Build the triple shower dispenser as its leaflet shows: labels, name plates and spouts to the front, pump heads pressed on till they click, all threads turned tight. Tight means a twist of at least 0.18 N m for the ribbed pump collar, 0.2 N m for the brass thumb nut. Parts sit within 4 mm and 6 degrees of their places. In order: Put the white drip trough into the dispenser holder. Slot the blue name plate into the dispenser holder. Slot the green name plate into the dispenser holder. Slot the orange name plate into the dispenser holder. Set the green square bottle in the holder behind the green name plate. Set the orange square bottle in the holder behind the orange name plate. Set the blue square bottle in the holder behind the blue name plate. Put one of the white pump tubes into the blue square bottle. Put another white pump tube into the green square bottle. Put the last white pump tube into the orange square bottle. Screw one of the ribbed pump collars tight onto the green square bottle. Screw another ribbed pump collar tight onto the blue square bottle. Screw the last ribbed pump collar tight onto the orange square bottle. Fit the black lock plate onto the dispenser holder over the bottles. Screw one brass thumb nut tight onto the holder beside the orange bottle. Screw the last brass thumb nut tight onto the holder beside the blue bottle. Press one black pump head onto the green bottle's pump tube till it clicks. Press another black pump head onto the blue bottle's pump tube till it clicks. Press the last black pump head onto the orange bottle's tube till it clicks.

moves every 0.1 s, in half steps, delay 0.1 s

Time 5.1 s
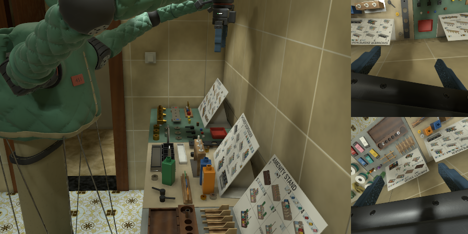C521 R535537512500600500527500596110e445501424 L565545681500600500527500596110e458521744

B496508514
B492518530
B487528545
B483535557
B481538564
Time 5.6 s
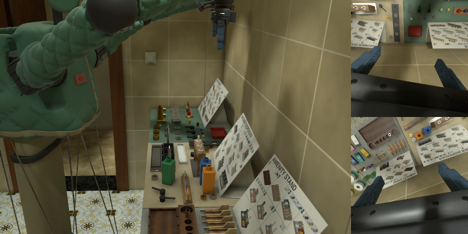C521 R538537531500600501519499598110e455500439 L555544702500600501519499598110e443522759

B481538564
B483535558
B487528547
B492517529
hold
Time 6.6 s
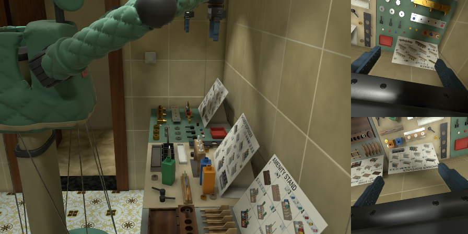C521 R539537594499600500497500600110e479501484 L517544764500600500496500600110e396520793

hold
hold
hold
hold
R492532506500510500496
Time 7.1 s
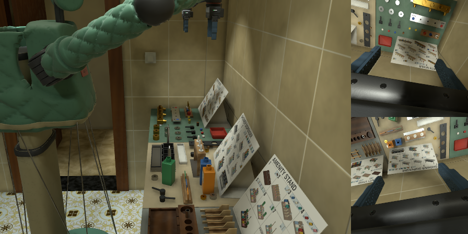C521 R538537595500600500496500600110e478501484 L516544765500600500496500600110e395521793

R481566527500520500491
R474594539500528500500e527526525
R474608543500534500489e529530525 L494498504
R474614539500536500500e531534527
R474616535502536500495e533540528
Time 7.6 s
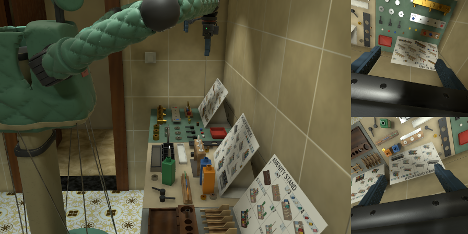C521 R534558604500600499519501598096e482505486 L516545766500600500496500600110e395521793

R474618533502536500500e534540532
R474618535502536500495e536540540
R474618537500536500500e538542546
R474616539500534498495e538544548
R472616541500534498500e541550552
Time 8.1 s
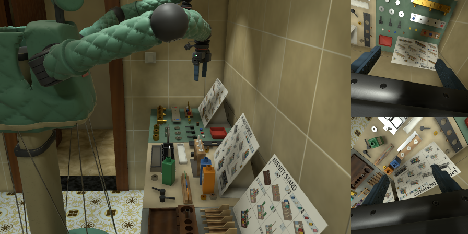C521 R528589613499600500549501587081e489513493 L516544765500600500497500600110e396521793

R472616541502536500495e539550552
R474618539502536500500e539554558
R476618537502536500495e537556558
R474616537502536500500
R476614537500534498494
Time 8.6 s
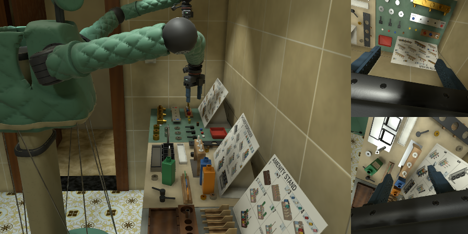C521 R521621624499600500574501567071e497524504 L516545766500600500496500600110e395521793

R474620537500536498500
R474618539502536498495e529568567
R474618539502536500500e527572569
R476616539500536500495e523576569
R476618537500536500500e521586569
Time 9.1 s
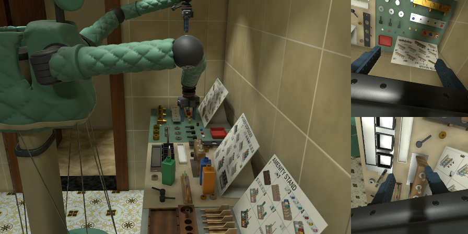C521 R515652635500600500592500540055e504540519 L516544766500600500496500600110e395521793

R476620535500536498497e517590569
R478612535502534498500e513588565
R475614531502532498500e507590562
R483596521502526500500
R490568510500516500500
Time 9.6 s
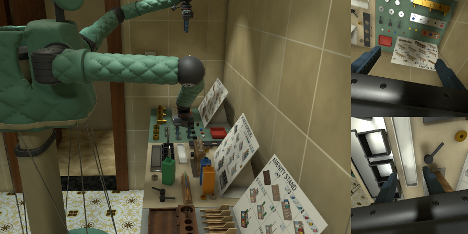C521 R510683644500600500600500510052e508560535 L516545765500600500497500600110e395521793

R496538502
hold
R498496498502500498500
hold
hold
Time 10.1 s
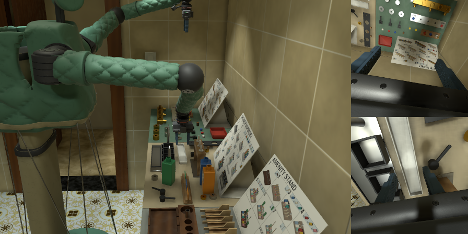C521 R509690645500600500600500505052e508567538 L516544765500600500497500600110e395521793

hold
hold
hold
R496496498
R496494498
hold
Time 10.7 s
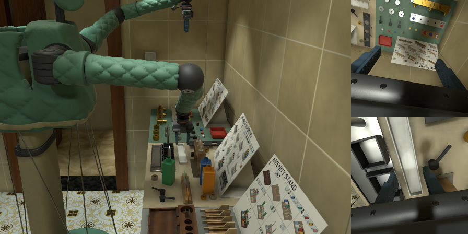C521 R509690645500600500600500505052e508567538 L516545765500600500496500600110e395521793

hold
hold
R498522500
R496546502
R494556500
R496552500
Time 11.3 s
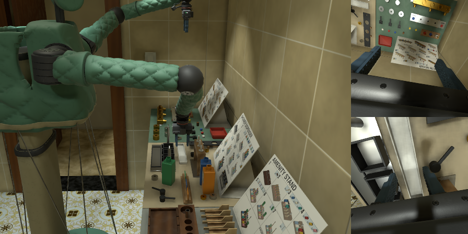C521 R509695646500600500600500505052e508571539 L516544765500600500496500600110e395521793

R496546498500500500500e497536524
R496538498500500500460e497530524
R498520498500500500460e497526516
R498506498500500500460
R498498498500500500460
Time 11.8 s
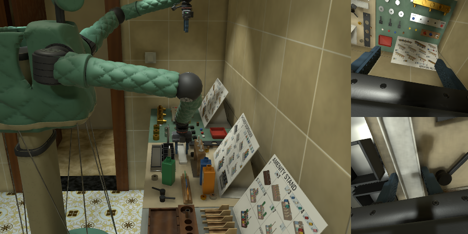C521 R509706646500600500600500505044e507578542 L516544765500600500497500600110e395521793

R498494498500500500490
R498476498500500500490
R500450496500502500490
R498424498
R494404498
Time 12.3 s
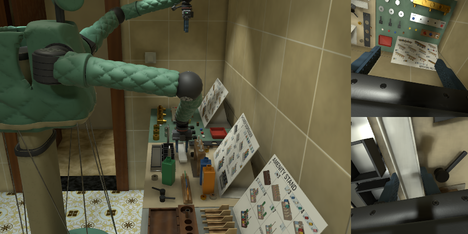C521 R509703646500600500600500505043e507575541 L516545765500600500496500600110e396521793

R490390496e504436492
R488382495e503426488
R480376493
R465384490
R443402483
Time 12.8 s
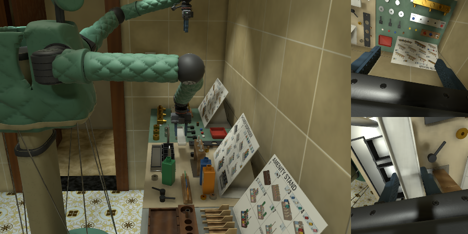C521 R506674645500600500600500504043e508556535 L516545765500600500496500600110e395521793

R419434476
R403488473e500492500
R401536473500502500500
R411576476
R423594480
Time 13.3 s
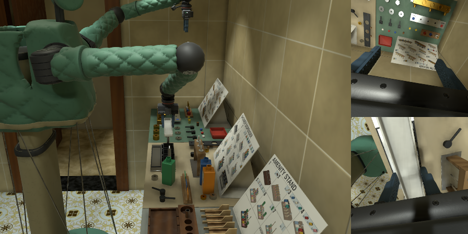C521 R486664640500600500600500504043e507548531 L516544765500600500496500600110e395520793

R443600483e503578528 Le514494493
R457600486e501576528
R476588491e499570526
R486570495
R494538496500500500500
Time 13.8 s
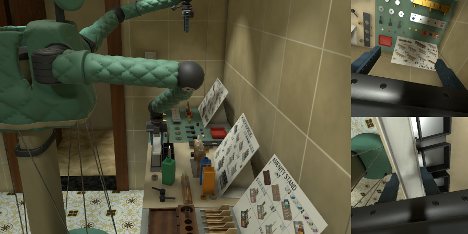C521 R473689637500600500600500503043e508566536 L516545765500600500497500600110e395520793

R498510498
hold
hold
R498512496
R496528494
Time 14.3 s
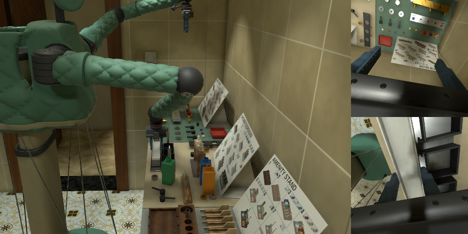C521 R473694636500600500600500503043e508570537 L516544765500600500496500600110e395520793

R496534496
R498530498
R498520498
R498512498
R498508498
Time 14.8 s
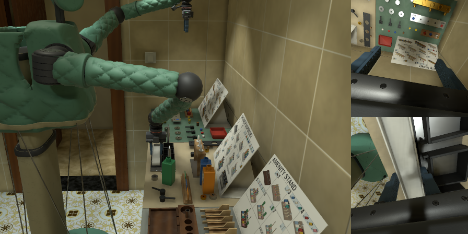C521 R472702636500600500600500503043e507576537 L516545765500600500496500600110e395520793

R498508498
hold
hold
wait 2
R498500498500500500510
R498500498500500500506e500500510
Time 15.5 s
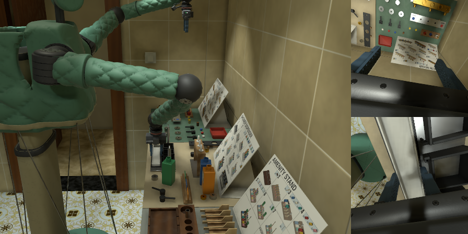C521 R472704636500600500600500503043e507578537 L516545765500600500496500600110e396520793

hold
hold
R500482496500502500500
R508454492502506500500
R531440479502520500500
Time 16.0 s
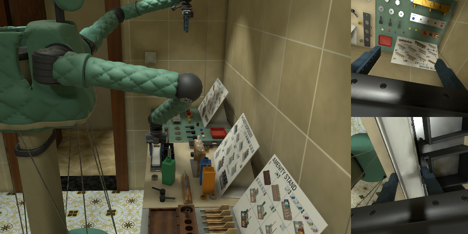C521 R473702636500600500600500502049e507577538 L516545766500600500496500600110e395520793

R564444459502540498500e497466434
R597454437502554496507e492466412
R599460425502558498500e486476407
R592470414502560498505e481482405
R580474408502558498500
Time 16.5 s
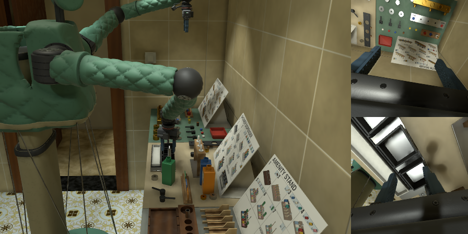C521 R492690622500600502593500463054e505568518 L516544765500600500497500600110e396520793

R571476403502558498500
R567472393502558498500
R551478389502556498504e461488404
R542480380502558498500e455488404
R532482376500558498500e449494402
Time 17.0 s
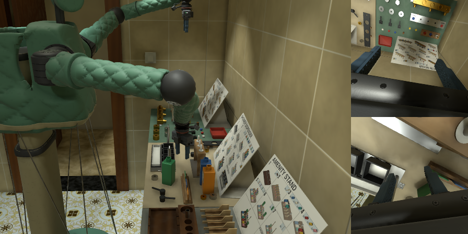C521 R509684596503600503562500422058e496564489 L516544765500600500496500600110e395521793

R522484373500558496500e443498403
R508488373500558496503e437500403
R496496374500558498500e433500405
R491510394500548498500e445510429
R489526428500534498500e468520463
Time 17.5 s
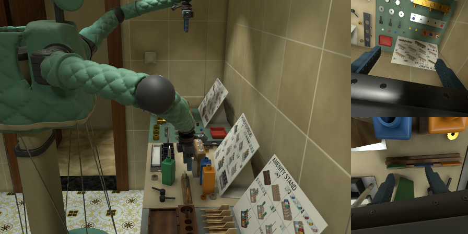C521 R513682564506600501515500401061e479562462 L516544765500600500497500600110e395521793

R490530464500518500500
hold
R500502498
hold
hold
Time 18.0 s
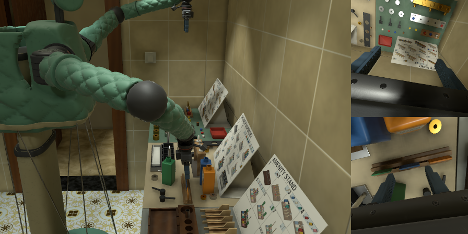C521 R512687557506600500504500400061e474565455 L516545766500600500497500600110e395521793

R496522498500500498500
R496546500
R496554500
R500544500500500500460
R498528498500500500460e515514519
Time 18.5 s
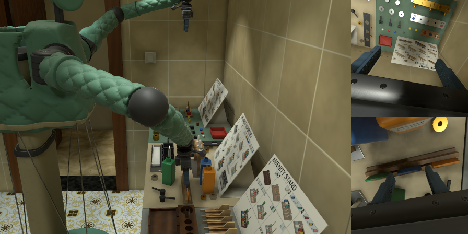C521 R512696557507600500504500400061e475570457 L516544765500600500497500600110e395521793

R498508498500500500460e511506514
R496500498500500500490e506504508
R496496498500500500490e506502508
R496476498500500500490
R498452500
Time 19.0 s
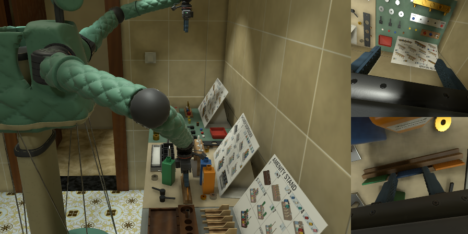C521 R512698558507600500504500400051e476571458 L516544765500600500496500600110e395521793

R493432512
R483420527e508462506
R474410543e517458519 Le516490493
R469402558e525456527
R463406570500500500500e530462537 Le518492493
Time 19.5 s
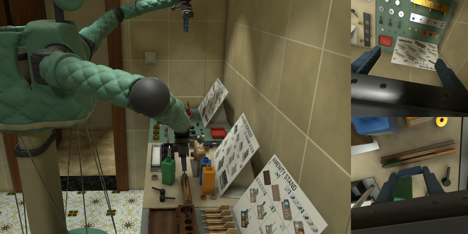C521 R508679564507600500504500400051e476562457 L516544765500600500496500600110e395521793

R460406578e536460546
R458420580e541470554
R454428588e547474566
R449442599e556484585
R445464603e561492601
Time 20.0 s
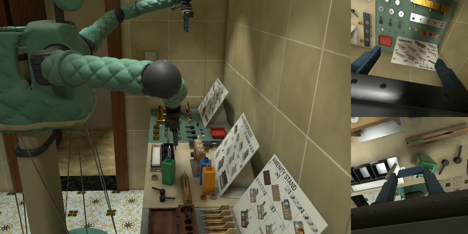C521 R498657586507600500504500400051e484553468 L516544765500600500496500600110e395521793

R445496603
R447528599
R456564582e549560600
R465588562e534576588
R476606541e523584569 Le514496495
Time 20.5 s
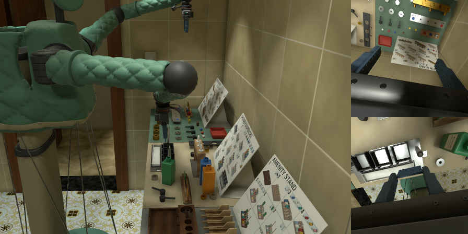C521 R485664611507600499504499400051e498558494 L516545766500600500497500600110e396521793

R483610525e513586555
R490600510e506576536
R496568504e501552522
R496540498e501530514
R498512498e500512508
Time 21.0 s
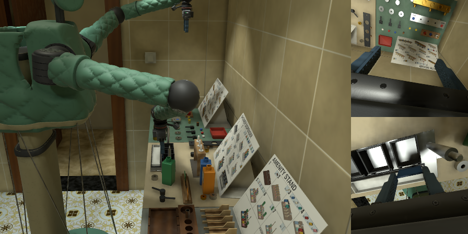C521 R482688616507600500504500400051e501576505 L516544765500600500496500600110e395521793

hold
hold
R498514498
R500532498
R498542498
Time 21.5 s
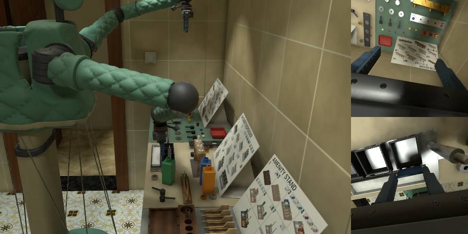C521 R482691617507600500504500400051e501578506 L516544765500600500496500600110e395521793

R498536498e501524518
R498524498500500498500e503514516
R498510498e501512512
R498502498e500508508
R498500498500500500500
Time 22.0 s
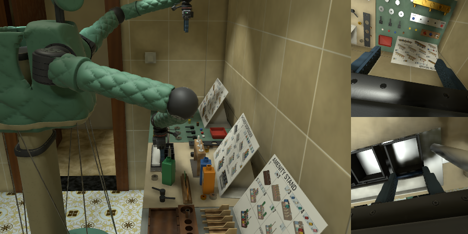C521 R482698616508600500504499400051e501583508 L516545765500600500497500600110e395521793

hold
hold
R498500498500500500510
R498500498500500500507
hold
hold
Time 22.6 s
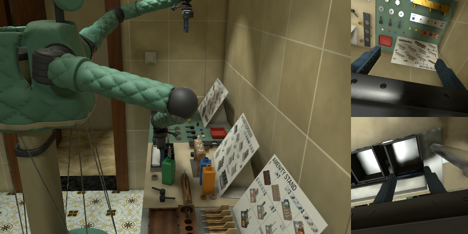C521 R482698616508600500504500400060e501583507 L516545765500600500497500600110e396521793

R498494496
R494472492498492500500
R487444483498480500500
R468430457500454502500e501426470
R451432430500428504500e494408454
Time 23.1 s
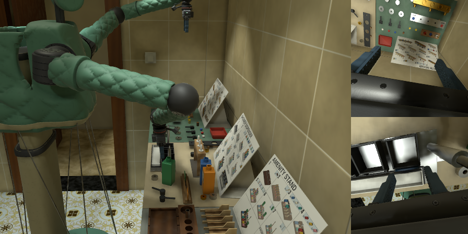C521 R481691614507600500514499401058e501579506 L516545765500600500497500600110e396521793

R446432414498414504500e487400445
R450430406496408504500e474420423
R460426406496408504500e460434410
R469422405496408504500e456414418
R486420409496408504500e455386434
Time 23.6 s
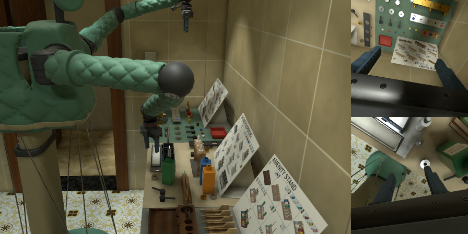C521 R469673592503600503579499439058e495557487 L516544765500600500496500600110e396521793

R506414412494406502500e449372438
R531424428494412502500e452384454
R555430441496416500503e452396466
R578450458496418500500
R595474475494418500500
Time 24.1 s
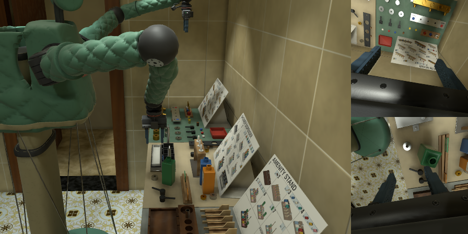C521 R476654574501600501599499515061e482528471 L516544766500600500496500600110e395521793

R606500493494416498500e511504512
R606530505496412498500e522576499
R595560510496410498500e530606499
R581582510498408496500e539588528
R561600513498406494500e547564552
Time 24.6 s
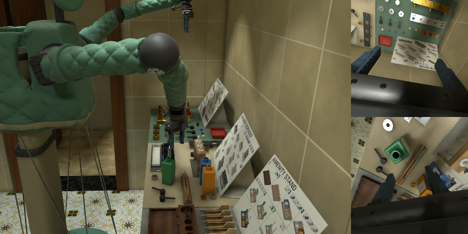C521 R503660574502600498560501580061e482534470 L516545765500600500496500600110e396521793

R539608512500408494500e545556558
R520602509500422494500e532570537
R510586504500444496500e514594509
R502558500500470498500e502584490
R498528496502488498500e500548496
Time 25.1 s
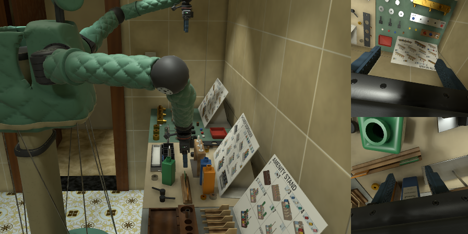C521 R511685576506600500499501600061e490551477 L516545766500600500496500600110e395521793

Re502520504
hold
hold
R496522500e498548498 Le516490493
R496546500e489590486
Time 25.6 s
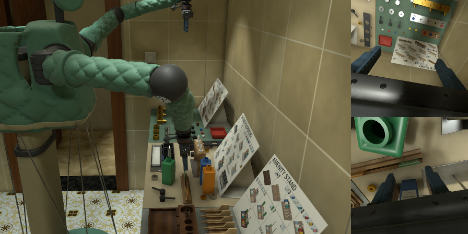C521 R511687576507600500496500600061e489557475 L516545765500600500497500600110e395521793

R494558496e485602485
R498546496500502500460e494566498
R498528496500502500460
R496508500500500498460
R496498500500500498460
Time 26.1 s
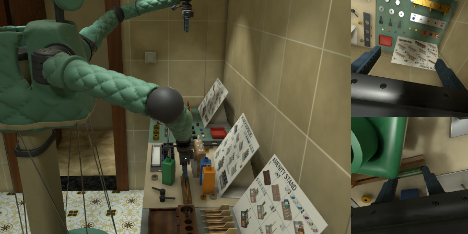C521 R511698576506600500497500600051e486573472 L516544765500600500497500600110e395520793

R496494500500500500490
R498474498500500500490
R500454504500500500490
R509448530
R517456559
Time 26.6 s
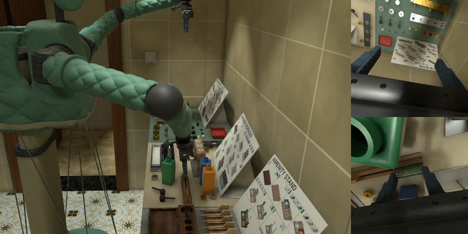C521 R511694577507600500497500600051e486571472 L516545766500600500496500600110e395521793

R518462591e548492580
R511470612e553500598
R496476620e551506606
R478480619e545510606
R457480616
